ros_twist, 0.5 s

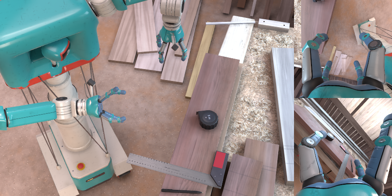R 497 143 240, 43 90 0, 90 -43 0, 98, tips 0 -56 123, 96 0 108, 0 55 123, -96 0 108. L 412 387 315, 1 -2 -100, 39 -92 2, 97, tips 0 56 125, 53 0 125, 0 -54 125, -53 0 125. Camera 1316 -113 1429, -55 23 -80, 45 89 -5

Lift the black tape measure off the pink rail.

right_twist: {linear: {x: 0.000, y: 0.000, z: -0.020}, angular: {x: 0.00, y: 0.00, z: 0.00}}
right_gripper: {position: 0.064}
right_thumb: {thumb_x: 0.000, thumb_y: 0.024, thumb_z: 0.000}
right_index: {index_x: 0.000, index_y: 0.000, index_z: 0.000}
right_middle: {middle_x: 0.000, middle_y: -0.035, middle_z: 0.000}
right_ring: {ring_x: 0.000, ring_y: 0.000, ring_z: 0.000}
left_twist: {linear: {x: 0.133, y: 0.037, z: -0.048}, angular: {x: -0.03, y: -0.02, z: 1.06}}
left_gripper: {position: 0.104}
left_thumb: {thumb_x: 0.000, thumb_y: 0.003, thumb_z: -0.001}
left_index: {index_x: 0.017, index_y: 0.000, index_z: -0.002}
left_middle: {middle_x: 0.000, middle_y: -0.017, middle_z: -0.002}
left_ring: {ring_x: -0.017, ring_y: 0.000, ring_z: -0.002}
